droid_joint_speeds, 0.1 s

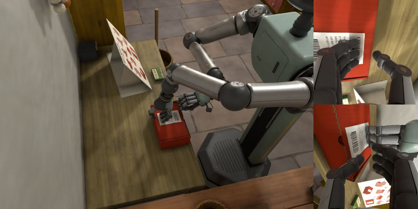R joints 58 27 -95 127 -47 -106 140, 492 -35 963, 92 0 -39, 39 -1 92, 15, tips 0 -12 145, 23 21 147, 0 21 146, -23 21 146. L joints 100 2 -113 73 -67 4 -18, 622 -18 942, 21 0 -98, 98 -2 21, 26, tips 0 23 145, 23 -21 147, 0 -20 147, -23 -21 147. Torso joints 766. Base. Camera 806 659 1961, -15 -59 -79, -97 24 1

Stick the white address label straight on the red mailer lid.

[-0.05, 0.57, 0.26, 0.39, 0.08, 0.30, -0.35, 0.88, 0.000, 0.000, 0.000, 0.000, 0.000, 0.000, 0.000, 0.000, 0.000, 0.000, 0.000, 0.000, 0.01, 0.11, 0.05, 0.31, -0.01, -0.12, 0.14, 0.77, 0.000, 0.000, 0.000, 0.000, 0.000, 0.000, 0.000, 0.000, 0.000, 0.000, 0.000, 0.000, 0.001, 0.003, 0.000, 0.00]
